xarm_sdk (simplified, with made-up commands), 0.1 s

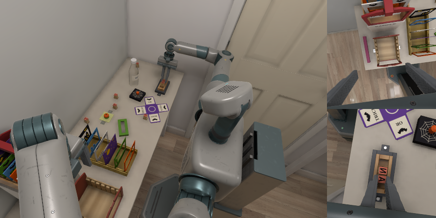R 393 -607 54, 0 21 -98, 100 -1 0, 18. L 424 303 405, 0 0 -100, 0 -100 0, 128. Base. Camera 190 431 989, 10 -64 -76, -95 -29 11
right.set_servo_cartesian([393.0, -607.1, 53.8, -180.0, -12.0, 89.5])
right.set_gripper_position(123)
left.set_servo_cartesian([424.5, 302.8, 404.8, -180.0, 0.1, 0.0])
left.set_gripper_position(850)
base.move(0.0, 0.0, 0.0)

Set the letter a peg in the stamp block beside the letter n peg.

right.set_servo_cartesian([392.5, -606.9, 53.4, -179.9, -12.1, 89.5])
right.set_gripper_position(209)
left.set_servo_cartesian([424.5, 302.8, 404.8, -180.0, 0.0, 0.1])
